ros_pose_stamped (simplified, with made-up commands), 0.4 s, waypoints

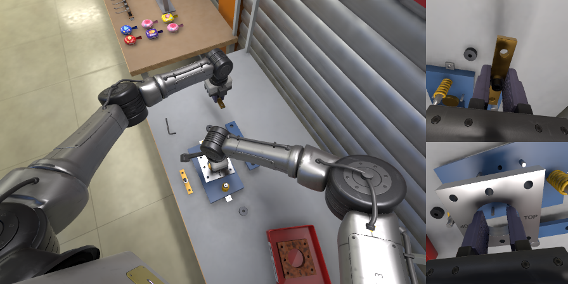R 391 139 142, -1 0 -100, 61 79 -1, 28. L 636 285 156, 0 0 -100, 84 -54 0, 20. Base. Head 33 66. Camera 210 32 799, 34 22 -91, 54 -84 0
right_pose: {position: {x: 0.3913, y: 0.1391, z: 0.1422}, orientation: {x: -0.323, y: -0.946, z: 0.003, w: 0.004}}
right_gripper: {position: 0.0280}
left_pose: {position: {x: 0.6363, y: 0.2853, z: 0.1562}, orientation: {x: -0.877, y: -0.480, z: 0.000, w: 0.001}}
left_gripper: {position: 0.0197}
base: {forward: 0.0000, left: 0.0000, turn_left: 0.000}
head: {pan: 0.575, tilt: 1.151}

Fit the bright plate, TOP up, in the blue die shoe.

right_pose: {position: {x: 0.4032, y: 0.1491, z: 0.0940}, orientation: {x: -0.286, y: -0.958, z: -0.003, w: 0.001}}
right_gripper: {position: 0.0391}
left_pose: {position: {x: 0.6366, y: 0.2850, z: 0.1567}, orientation: {x: -0.877, y: -0.480, z: 0.000, w: 0.001}}
left_gripper: {position: 0.0098}
base: {forward: 0.0000, left: -0.0001, turn_left: 0.000}
head: {pan: 0.573, tilt: 1.151}
